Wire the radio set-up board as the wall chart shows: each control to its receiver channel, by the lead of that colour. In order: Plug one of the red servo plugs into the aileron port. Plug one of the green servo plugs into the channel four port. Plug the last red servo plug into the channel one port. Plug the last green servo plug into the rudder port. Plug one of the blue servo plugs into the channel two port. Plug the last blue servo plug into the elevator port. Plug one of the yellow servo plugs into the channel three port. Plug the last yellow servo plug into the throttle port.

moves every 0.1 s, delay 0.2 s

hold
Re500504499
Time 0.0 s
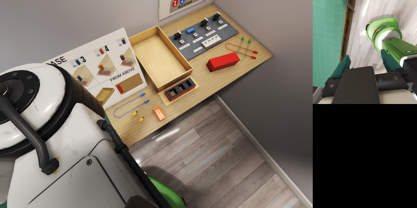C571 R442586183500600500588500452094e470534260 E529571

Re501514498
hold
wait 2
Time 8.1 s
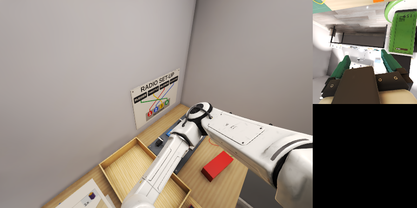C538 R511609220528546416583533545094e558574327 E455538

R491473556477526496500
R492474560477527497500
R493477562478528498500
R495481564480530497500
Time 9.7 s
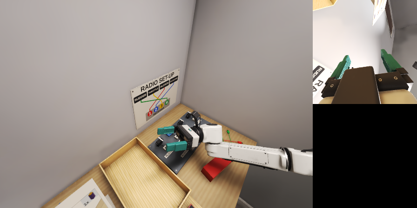C538 R507595325402490484519462410094e628577284 E455538

R516519546480525481500
R520519542481525481500
R525518538482526480500
R530516532484526479500
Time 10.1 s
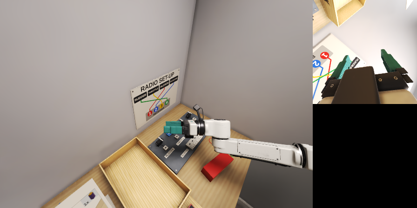C538 R512603344402515515479440423094e632570284 E455538

R535514526486526478500e507456514
R540511519488526478500e505455513
R545509513489526477500e501450516
R550503508491526476500e498448516
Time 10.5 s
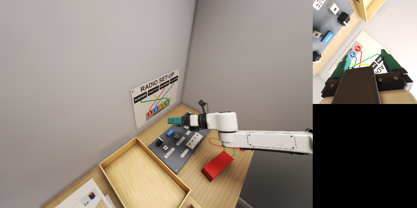C538 R525610358423548541436438454094e636554288 E455538

R553498503493525474500
R549494498495522476500
R541490496498518480500
R530489496499512486500
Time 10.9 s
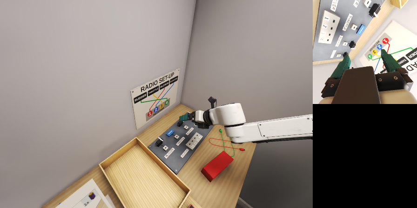C538 R546613362464575555408462491094e636534294 E455538

R519491497500508491500
R509495499500504494500
R504498499500502497500
R501499500500501499500
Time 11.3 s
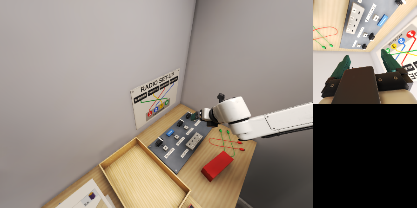C538 R561610360492581558402483510094e633521296 E455538

R500499500
hold
hold
hold
